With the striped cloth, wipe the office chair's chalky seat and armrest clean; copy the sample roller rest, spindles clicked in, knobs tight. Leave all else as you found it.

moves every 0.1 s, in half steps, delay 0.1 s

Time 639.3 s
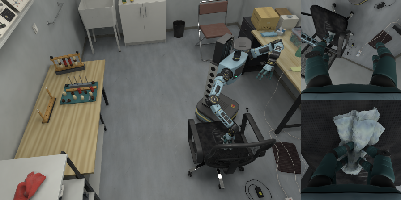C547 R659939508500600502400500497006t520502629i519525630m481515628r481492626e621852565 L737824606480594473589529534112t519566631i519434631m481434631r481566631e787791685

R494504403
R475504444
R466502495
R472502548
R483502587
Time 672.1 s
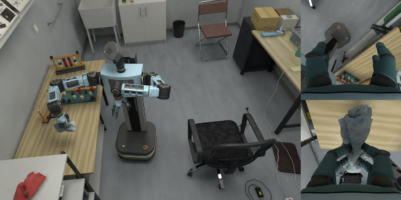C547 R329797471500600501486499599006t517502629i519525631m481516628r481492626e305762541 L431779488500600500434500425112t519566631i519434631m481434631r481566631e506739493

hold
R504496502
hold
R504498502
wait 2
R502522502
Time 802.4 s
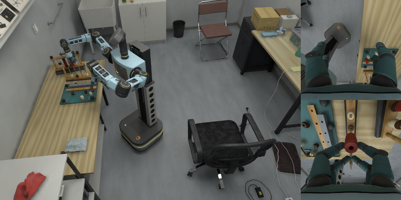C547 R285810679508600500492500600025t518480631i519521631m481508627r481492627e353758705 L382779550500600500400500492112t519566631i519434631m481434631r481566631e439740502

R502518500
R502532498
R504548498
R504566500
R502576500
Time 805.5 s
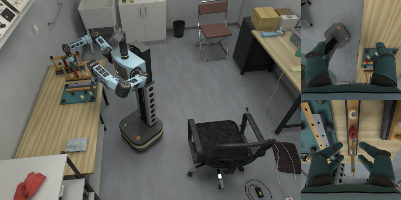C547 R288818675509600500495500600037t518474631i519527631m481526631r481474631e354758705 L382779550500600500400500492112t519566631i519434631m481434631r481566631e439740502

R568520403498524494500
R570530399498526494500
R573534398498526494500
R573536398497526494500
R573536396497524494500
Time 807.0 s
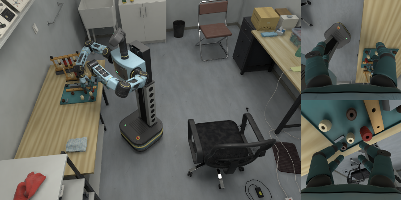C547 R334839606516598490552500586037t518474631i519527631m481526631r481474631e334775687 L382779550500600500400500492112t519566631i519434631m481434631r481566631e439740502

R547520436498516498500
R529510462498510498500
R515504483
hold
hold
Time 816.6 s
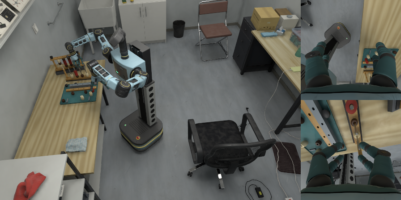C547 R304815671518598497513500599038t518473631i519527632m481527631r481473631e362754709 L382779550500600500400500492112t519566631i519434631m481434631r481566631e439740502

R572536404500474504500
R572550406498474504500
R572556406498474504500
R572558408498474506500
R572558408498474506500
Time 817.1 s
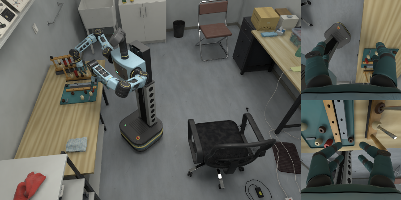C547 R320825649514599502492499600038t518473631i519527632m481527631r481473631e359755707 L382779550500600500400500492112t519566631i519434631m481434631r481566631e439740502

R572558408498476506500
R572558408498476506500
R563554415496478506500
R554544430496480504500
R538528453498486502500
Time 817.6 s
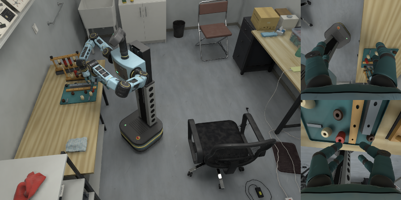C547 R333836631509600503476499597038t518473631i519527632m481527631r481473631e346763700 L382779550500600500400500492112t519566631i519434631m481434631r481566631e439740502

R522512476
hold
R504500498
hold
hold
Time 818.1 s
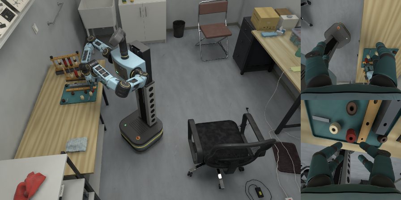C547 R336839627509600503471500596038t518473631i519527632m481527631r481473631e344765698 L382779550500600500400500492112t519566631i519434631m481434631r481566631e439740502

R502520500
R502540500
R502552500
R500552500
R502540500
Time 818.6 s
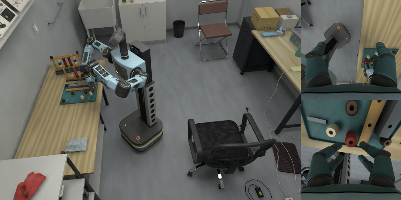C547 R336847627509600503471500596038t518473631i519527632m481527631r481473631e342768697 L382779550500600500400500492112t519566631i519434631m481434631r481566631e439740502

R502526500
R502512500
R504504500500500502500
hold
hold
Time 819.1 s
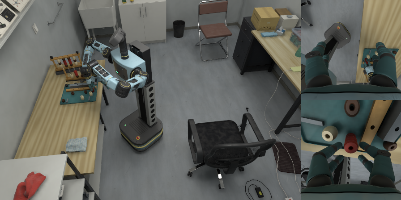C547 R336851627508600503471500596038t518473631i519527632m481527631r481473631e342769696 L382779550500600500400500492112t519566631i519434631m481434631r481566631e439740502

R502500500
Rt500506499i500494499m500495500r500506500
Rm500491500r500510500
Rt500505500i500494500m500496501r500505501
Rt500504500i500495500m500496500r500505500
Rt500499500i500499500m500499500r500501500
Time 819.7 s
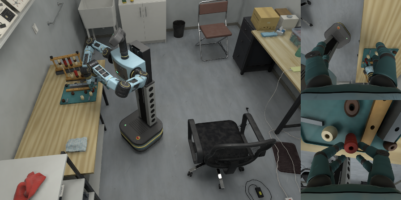C547 R336851627508600503471500596028t518478631i519522631m481521631r481480631e342769696 L382779550500600500400500492112t519566631i519434631m481434631r481566631e439740502

Rt500503499i500495498m500495498r500506498
Rt500506498i500490497m500490497r500510497
Rt500509497i500487496m500488496r500512495
R502496500
R502480500t500509498i500487496m500493498r500506498
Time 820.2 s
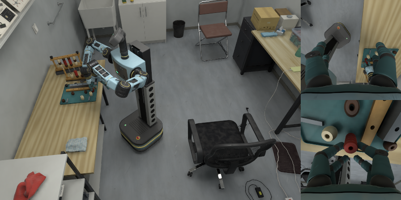C547 R336851627508600503471500596025t518479630i519521631m481511628r481490628e342769696 L382779550500600500400500492112t519566631i519434631m481434631r481566631e439740502

R500462502m500497499
R490440519500502500500
R475426540500504500500
R461424563500508500500e559450545
R449430578500510500500
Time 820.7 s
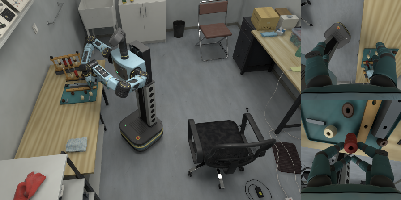C547 R333840631508600502473500596025t518480631i519521631m481508627r481493627e348761702 L382779550500600500400500492112t519566631i519434631m481434631r481566631e439740502

R443434586500510500500
R441438587500510500500
R441438587500510500500
R443438588502510500500
R442436590502510500500e535490513
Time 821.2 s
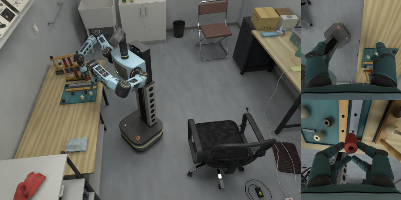C547 R320826650508600501480501598025t518480631i519521631m481508627r481493627e362753709 L382779550500600500400500492112t519566631i519434631m481434631r481566631e439740502

R442436590502510500500
R442438590500510500500
R443438588502510500500
R441438587502510500500
R445444584502510500500
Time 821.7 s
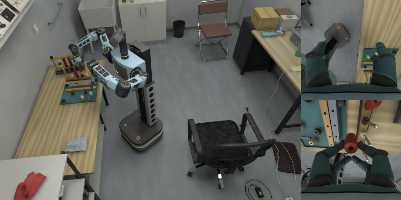C547 R306812670509600500488501599025t518480631i519521631m481508627r481493627e366752710 L382779550500600500400500492112t519566631i519434631m481434631r481566631e439740502

R459476563
R477508538
R491518517502502502500
hold
hold
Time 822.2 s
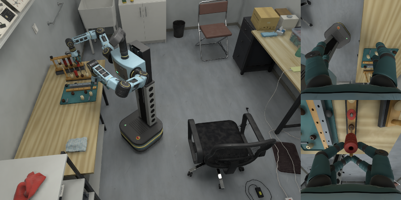C547 R299810680509600500492501600025t518480631i519521631m481508627r481493627e365752710 L382779550500600500400500492112t519566631i519434631m481434631r481566631e439740502

hold
hold
hold
R500504498
R500510498
R502514498
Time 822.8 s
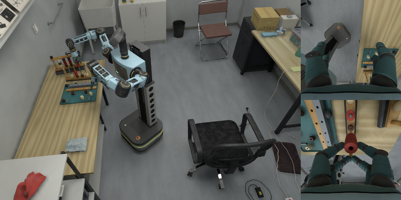C547 R299810680508600500492500600025t518480631i519521631m481508627r481493627e365752709 L382779550500600500400500492112t519566631i519434631m481434631r481566631e439740502

R502518498
R504532500
R502548500
R502564500
R502576498e484516497
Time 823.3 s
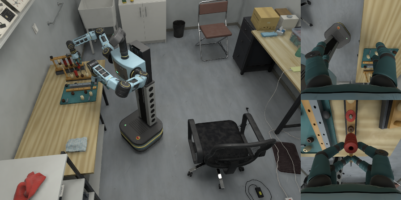C547 R299818680508600500492500600025t518480631i519521631m481508627r481493627e364752709 L382779550500600500400500492112t519566631i519434631m481434631r481566631e439740502

R502584498
R502584500
R504570500
R502552500
R502530500
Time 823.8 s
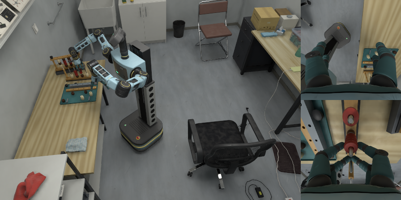C547 R299835680509600500492500600025t518480631i519521631m481508627r481493627e360755708 L382779550500600500400500492112t519566631i519434631m481434631r481566631e439740502

hold
hold
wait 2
Rt500504499i500493498
Rt500501500i500501500m500499500r500499500
Rt500498500i500502500m500502500r500498500
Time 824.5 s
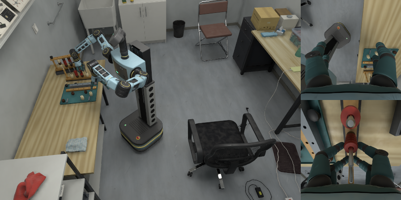C547 R299838680508600500492500600026t518479631i519522631m481508627r481493627e360755708 L382779550500600500400500492112t519566631i519434631m481434631r481566631e439740502

Rt500496500i500504500m500505500r500496500
Rt500492500i500507500m500513502r500487502
Rt500494500i500506500m500514503r500485503
Rt500498500i500502500m500513503r500486503
Rr500491502
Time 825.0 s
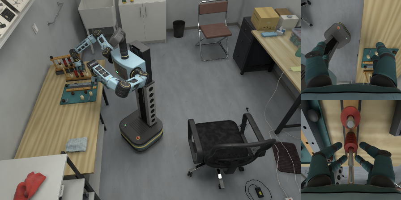C547 R298838680508600500492500600039t518472631i519528631m481523630r481478630e360755708 L382779550500600500400500492112t519566631i519434631m481434631r481566631e439740502

R504488498m500505501r500494501
R504472498m500503501
R502444500
R502414500
R501396488m500501500
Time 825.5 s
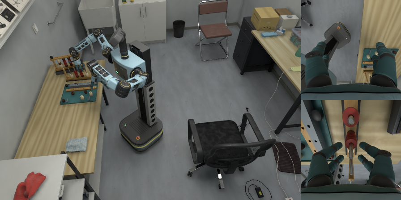C547 R298830680508600500492500600038t518473631i519527631m481526631r481474631e362754709 L382779550500600500400500492112t519566631i519434631m481434631r481566631e439740502

R497394466e498504500
R491420435
R484462404
R479504386500500498500
R480534380
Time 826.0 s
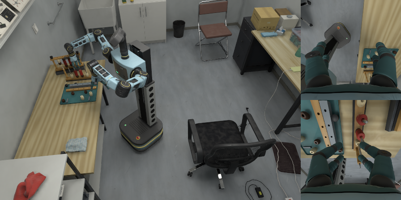C547 R295817663508600501492500600038t518473631i519527631m481527631r481474631e356757706 L382779550500600500400500492112t519566631i519434631m481434631r481566631e439740502

R481552384
R483562386
R483566388
R483566388
R483566388
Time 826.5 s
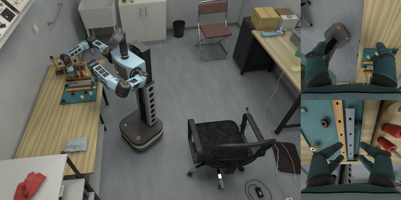C547 R291829640509600501492500600038t518473631i519527631m481527631r481474631e340768694 L382779550500600500400500492112t519566631i519434631m481434631r481566631e439740502

R483566388
R484560398
R489550417
R493534443
R498516470
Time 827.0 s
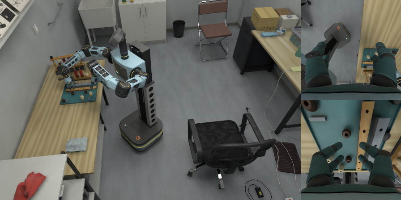C547 R287842620510600501492500600038t518473631i519527631m481527631r481474631e330780679 L382779550500600500400500492112t519566631i519434631m481434631r481566631e439740502

hold
R502500498
hold
hold
R502524500
R502548500
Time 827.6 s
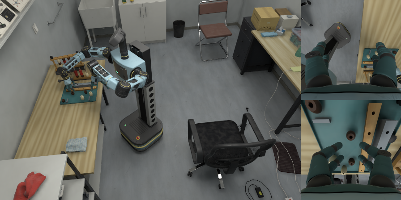C547 R287843618509600500492500600038t518473631i519527631m481527631r481474631e330781678 L382779550500600500400500492112t519566631i519434631m481434631r481566631e439740502

R504568500
R502568500
R504556500
R504540500e497508490
hold
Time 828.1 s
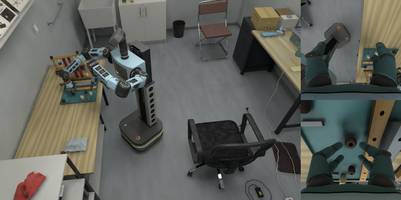C547 R287856618509600501492500600038t518473631i519527631m481527631r481474631e330785676 L382779550500600500400500492112t519566631i519434631m481434631r481566631e439740502

R502508500
hold
hold
hold
Rt500505500i500495500m500495500r500509501
hold
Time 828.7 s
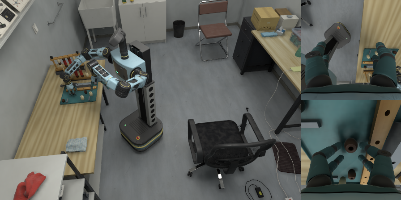C547 R287859618509600500492500600036t518474631i519527631m481526631r481475631e330784675 L382779550500600500400500492112t519566631i519434631m481434631r481566631e439740502

Rt500505500i500495500m500495500r500504500
Rt500505500i500495500m500495500r500504500
Rt500505500i500495500m500495500
Rt500502499i500497499m500498499r500504499
Rt500504498i500492497m500494498r500507497
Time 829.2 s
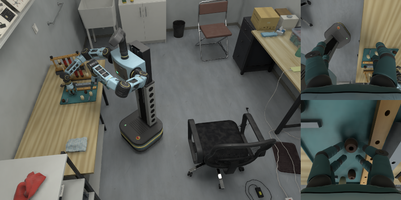C547 R287858618509600500492500600027t518479631i519523632m481519631r481482631e330784675 L382779550500600500400500492112t519566631i519434631m481434631r481566631e439740502

Rt500507497i500487495m500490496r500511495
R502488500t500508497i500486495r500511496
R502472500t500509497i500487496m500493497
R505448508m500496499
R508424523m500498500
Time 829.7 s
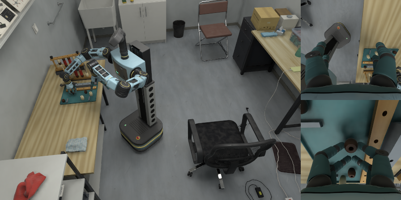C547 R287854619508600500492500600025t518480630i519521631m481509627r481494627e330783677 L382779550500600500400500492112t519566631i519434631m481434631r481566631e439740502

R512414547
R516420574
R520430594
R524436604
R523438606
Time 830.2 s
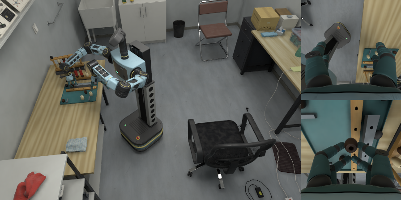C547 R290838634508600500492501600025t518480630i519521631m481509627r481494627e337772691 L382779550500600500400500492112t519566631i519434631m481434631r481566631e439740502

R523440606
R523440606
R523438606
R523438606
R523438606
